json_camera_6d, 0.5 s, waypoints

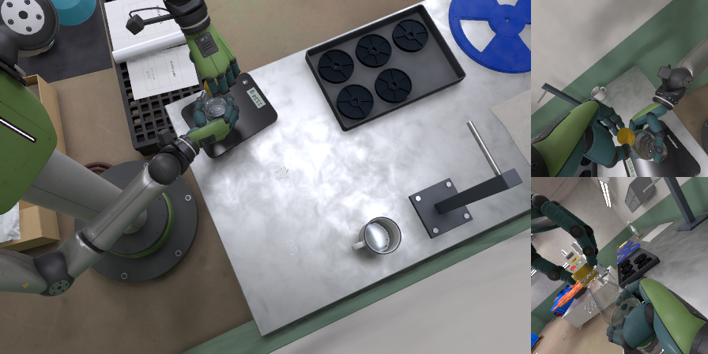R -118 -196 1019, 3 -90 43, 100 3 -2, 36, tips 15 17 123, 20 67 125, 4 69 125, -12 74 121, -27 77 109. L -116 -204 906, 0 25 97, -52 -83 21, 24, tips 15 -26 124, 21 -68 125, 4 -62 125, -12 -60 122, -27 -62 109. Camera 1071, 0 -24 -97
{"right": {"position": [-0.118, -0.196, 1.019], "rotation": [-0.004, -0.434, -0.901, 0.999, 0.027, -0.017], "gripper": 0.036, "thumb": [0.015, 0.017, 0.123], "index": [0.020, 0.067, 0.125], "middle": [0.004, 0.069, 0.125], "ring": [-0.012, 0.074, 0.121], "little": [-0.027, 0.077, 0.109]}, "left": {"position": [-0.116, -0.204, 0.906], "rotation": [-0.854, 0.504, -0.127, -0.520, -0.828, 0.210], "gripper": 0.024, "thumb": [0.015, -0.026, 0.124], "index": [0.021, -0.068, 0.125], "middle": [0.004, -0.062, 0.125], "ring": [-0.012, -0.060, 0.122], "little": [-0.027, -0.062, 0.109]}}

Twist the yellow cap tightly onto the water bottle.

{"right": {"position": [-0.119, -0.196, 1.021], "rotation": [-0.004, -0.436, -0.900, 0.999, 0.028, -0.017], "gripper": 0.021, "thumb": [0.014, 0.053, 0.113], "index": [0.020, 0.047, 0.118], "middle": [0.004, 0.055, 0.120], "ring": [-0.012, 0.069, 0.120], "little": [-0.027, 0.073, 0.109]}, "left": {"position": [-0.116, -0.203, 0.909], "rotation": [-0.999, -0.043, 0.006, 0.043, -0.970, 0.238], "gripper": 0.007, "thumb": [0.016, -0.058, 0.113], "index": [0.020, -0.052, 0.121], "middle": [0.005, -0.050, 0.121], "ring": [-0.012, -0.059, 0.122], "little": [-0.027, -0.061, 0.109]}}
